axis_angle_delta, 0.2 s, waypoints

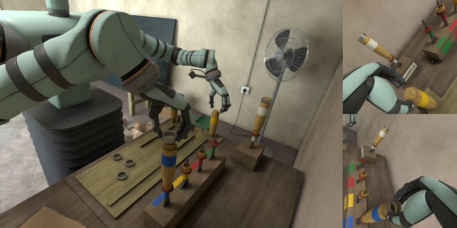R 577 -64 270, 1 -1 -100, 76 65 0, 24, tips 13 19 104, 20 56 105, 5 56 106. L 486 352 143, 1 0 -100, -99 17 -1, 37, tips 13 -14 104, 20 -64 106, 5 -64 105. Base. Camera 775 -315 491, -54 69 -48, 77 64 5

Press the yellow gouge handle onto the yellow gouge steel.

right position: 0.0 0.0 -0.1; rotation: 1.00 0.06 -0.06 0.1; gripper: 0.9; thumb: 0.1 1.7 -0.4; index: -0.1 -0.6 -0.1; middle: 0.0 -0.9 -0.3
left position: 0.0 0.0 -0.2; gripper: 3.5; thumb: 0.0 -0.2 0.1; index: 0.0 0.3 0.0; middle: 0.0 0.2 0.0
